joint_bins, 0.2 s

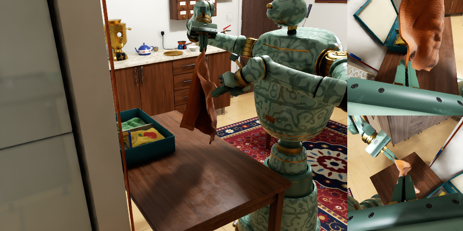R joints 115 51 -69 116 128 -83 27, 449 -107 1290, 42 60 -68, 89 -42 18, 4. L joints 91 48 -75 116 103 -54 -12, 496 50 1147, 34 -75 -57, -91 -10 -41, 3. Torso joints 343. Base. Camera 1131 953 1520, -41 -83 -38, -88 46 -5

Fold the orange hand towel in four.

124 124 128 120 127 124 112 0 142 132 127 125 141 108 131 0 128 128 128 128
